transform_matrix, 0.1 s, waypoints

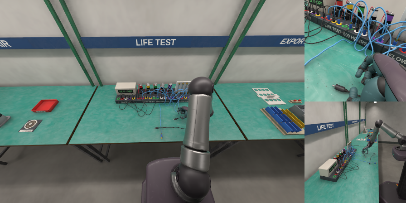R 520 -99 44, -9 50 -86, 95 30 8, 12, tips 17 28 106, 17 66 108, 6 44 74, -10 40 66, -21 39 59. Base. Camera 22 150 783, 67 -2 -74, -3 -100 0
matrix: -0.295 0.952 -0.088 0.520 0.813 0.298 0.500 -0.099 0.502 0.075 -0.861 0.044; gripper: 0.012; thumb: 0.017 0.028 0.106; index: 0.017 0.066 0.108; middle: 0.006 0.044 0.074; ring: -0.010 0.040 0.066; little: -0.021 0.039 0.059
base: 0.000 0.000 0.000

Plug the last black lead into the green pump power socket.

matrix: -0.218 0.967 -0.134 0.512 0.814 0.256 0.522 -0.106 0.539 0.005 -0.843 0.044; thumb: 0.018 0.028 0.106; index: 0.018 0.065 0.108; ring: -0.010 0.040 0.065
